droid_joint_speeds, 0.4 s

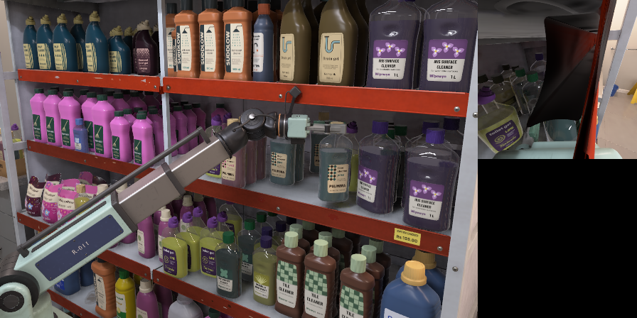R joints 36 120 131 131 -46 -40 38, 651 -576 1321, 44 -90 -1, -90 -44 0, 31. Torso joints 467. Base. Camera -413 -1030 1530, 78 57 -25, 59 -81 0

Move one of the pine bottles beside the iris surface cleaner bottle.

[-0.04, -0.08, 0.006, 0.006, -0.30, -0.13, 0.29, 0.78, 0.000, 0.000, 0.000, 0.000]
